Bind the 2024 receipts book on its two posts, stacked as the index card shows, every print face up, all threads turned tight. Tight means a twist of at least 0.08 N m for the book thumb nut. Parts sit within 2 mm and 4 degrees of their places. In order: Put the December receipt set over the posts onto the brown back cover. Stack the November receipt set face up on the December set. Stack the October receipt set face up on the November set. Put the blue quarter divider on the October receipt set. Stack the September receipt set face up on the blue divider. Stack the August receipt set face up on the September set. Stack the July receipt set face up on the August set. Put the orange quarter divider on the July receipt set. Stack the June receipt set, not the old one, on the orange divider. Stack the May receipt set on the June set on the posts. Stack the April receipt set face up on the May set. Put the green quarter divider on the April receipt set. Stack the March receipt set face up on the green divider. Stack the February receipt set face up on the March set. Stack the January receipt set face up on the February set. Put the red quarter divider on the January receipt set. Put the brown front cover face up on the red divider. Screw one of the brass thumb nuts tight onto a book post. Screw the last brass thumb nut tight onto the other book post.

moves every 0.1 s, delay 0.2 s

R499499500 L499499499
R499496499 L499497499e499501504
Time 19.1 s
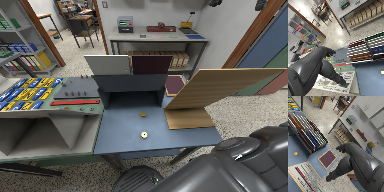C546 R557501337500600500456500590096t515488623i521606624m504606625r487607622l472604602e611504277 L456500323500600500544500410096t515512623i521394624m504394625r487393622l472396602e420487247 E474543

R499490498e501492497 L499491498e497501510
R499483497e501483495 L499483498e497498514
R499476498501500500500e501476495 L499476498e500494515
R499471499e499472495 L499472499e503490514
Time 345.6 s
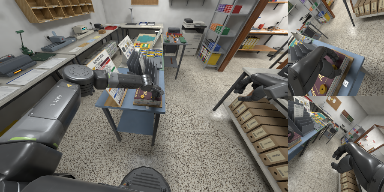C545 R592565318506594534515466593015t515532624i523561625m506562626r490540566l478539559e636550222 L520630377500600500435500424033t515477625i524429625m506429625r490460566l479461560e437554326 E508545

L476499504500498499500t497495499
L486500492500498500500
L500499482501497500500t500499500
L512498477t500501500e504494501
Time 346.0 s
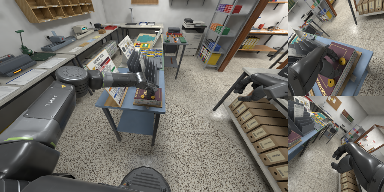C545 R592565318506594533515466593015t515532624i523561625m506562626r490540566l478539559e636550222 L511630381500600499438500422033t515477624i524429625m506429625r490460566l479461560e432555325 E508545

L522499479500498500500e514495502
L527499482499498500500
L523499493499498500500i500505499
L513499506500498500500i500501500m501504499
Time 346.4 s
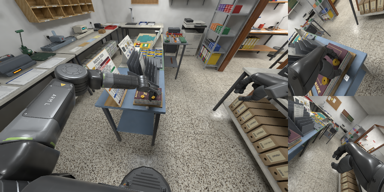C545 R593564318506594533515466593015t515532624i523561625m506562626r490540566l478539559e636550221 L517630374500600500440500420036t515477624i524428626m506426626r490460566l479461560e433553325 E508545

L497499517500498500500
L484499521500498500500m500500499
L474499519500498500500m500499500
L471499513501497500500
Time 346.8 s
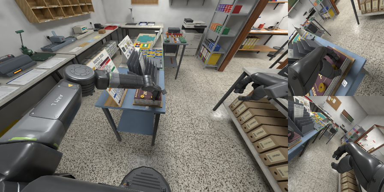C545 R592564318506594534515466593015t515532624i523561625m506562626r490540566l478539559e636550222 L520630377499600499443499418033t515477624i524429625m507430625r490460566l479461560e439554326 E508545

L476499502t497495500
L487499490500498499500t499498500e486495498
L502499482500498500500t500499500e496493499
L515498478500498500500
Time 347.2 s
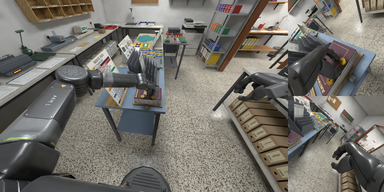C545 R592564318506594533515466593015t515532624i523561625m506562626r490540566l478539559e636550222 L511630381500600500445500416033t515477625i524429625m507429625r490460566l479461560e433554325 E508545

L524499481500498500500
L528499485499498500500
L522500496499498500500i500504499m500503499
L512499507500498500500i500501500m500504499
